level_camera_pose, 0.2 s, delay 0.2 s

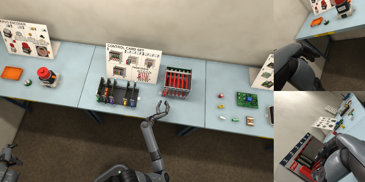R 193 1262 425, 17 -8 98, 98 -5 -17, 19, tips 16 27 123, 25 64 125, 6 62 124, -14 62 120. L -716 1135 55, 0 100 0, 55 0 -83, 96, tips 17 13 122, 29 -106 123, 6 -107 125, -18 -107 121. Base. Camera 1368, 0 93 38, 100 0 0
R548815356517492598598495483019t500500500i500500500m500500500r500500500 L321784264500600500555500417096t500500500i500500500m500500500r500500500 B500500500

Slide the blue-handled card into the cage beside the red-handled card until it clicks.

R527819345516497599599498484030t500496501i500506500m500508500r499509501
